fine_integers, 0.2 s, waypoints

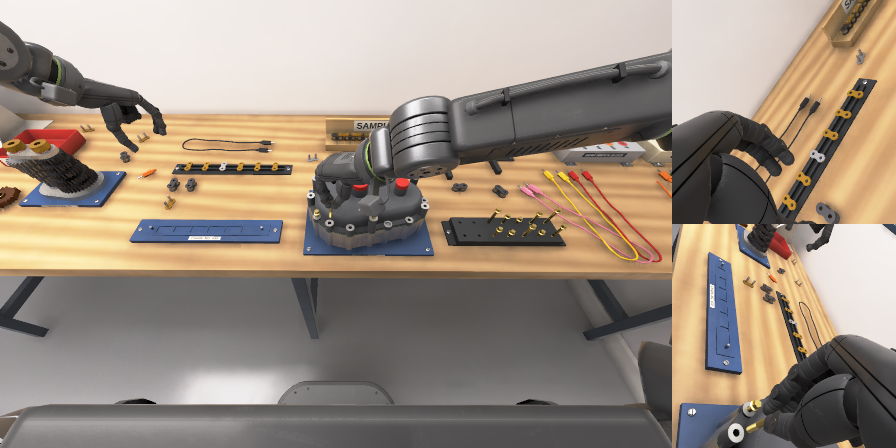R 422 9 1024, 7 9 -99, 59 80 12, 0, tips 12 34 104, 19 42 104, 5 48 105, -9 36 47, -18 35 43. L 543 363 1071, 0 -1 -100, -92 39 0, 46, tips 13 -10 104, 20 -69 105, 5 -68 105, -8 -34 55, -18 -33 50. Base. Head 0 53. Camera 128 2 1349, 60 0 -80, 0 -100 0
42169,904,102396,9616,29460,1693,0,1233,3428,10442,1922,4217,10447,470,4837,10542,-891,3596,4726,-1819,3472,4308,54327,36253,107076,17344,-26132,74,4607,1281,-984,10429,2025,-6856,10532,497,-6846,10507,-804,-3352,5536,-1776,-3250,4973,0,0,0,16,9206

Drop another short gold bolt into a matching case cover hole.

42144,1247,101614,9616,29450,1784,0,1165,4305,10108,1860,3972,10351,453,4059,10214,-909,3616,4696,-1771,3431,4338,54305,36206,107104,17342,-26137,73,4632,1243,-962,10425,2030,-6872,10533,494,-6885,10521,-807,-3346,5534,-1764,-3250,4979,-1,1,0,12,9206
